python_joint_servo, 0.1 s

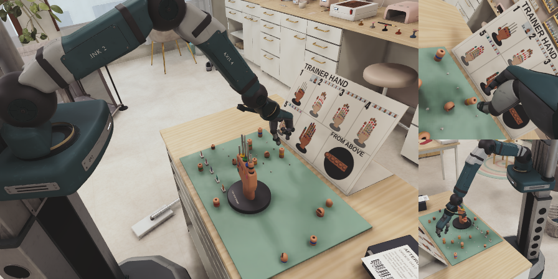R joints -25 64 84 -6 -13, 652 279 89, 8 -11 -99, 82 57 0, 15, tips 15 25 124, 15 69 126, 6 43 74. Torso joints 718. Base. Camera 465 -512 685, -7 81 -58, 99 0 -12
arm.servo_j([-0.429, 1.111, 1.474, -0.100, -0.227])
arm.gripper.move(0.015)
arm.move_thumb(0.015, 0.025, 0.124)
arm.move_index(0.015, 0.069, 0.126)
arm.move_middle(0.006, 0.043, 0.074)
torso.move(0.718)
base.move(0.000, 0.000, 0.000)

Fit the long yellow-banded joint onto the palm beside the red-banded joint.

arm.servo_j([-0.430, 1.135, 1.465, -0.116, -0.226])
arm.move_thumb(0.016, 0.025, 0.124)
arm.move_middle(0.006, 0.043, 0.075)
